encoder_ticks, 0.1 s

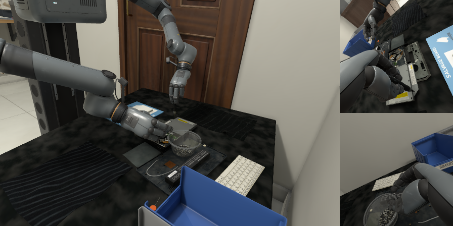R joints 37 44 -73 97 151 32 -17, 551 -1 627, 30 81 -50, 94 -35 1, 8, tips 17 29 123, 25 63 125, 6 44 75, -13 40 66. L joints 9 74 -44 116 84 -36 -46, 419 252 611, 3 2 -100, -32 95 1, 8, tips 16 -34 123, 25 -58 124, 6 -59 124, -14 -43 56. Torso joints 527. Base. Camera 882 -469 960, -50 74 -44, 81 59 7
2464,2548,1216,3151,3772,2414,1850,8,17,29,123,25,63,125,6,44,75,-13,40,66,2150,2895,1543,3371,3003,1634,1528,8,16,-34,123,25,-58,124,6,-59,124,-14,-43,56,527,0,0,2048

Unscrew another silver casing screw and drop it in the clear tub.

2464,2548,1216,3151,3773,2415,1849,8,16,30,124,25,64,125,6,44,74,-13,40,66,2028,2866,1592,3417,2676,1707,1920,0,22,-70,105,23,-39,115,6,-40,113,-13,-42,57,527,0,0,2048
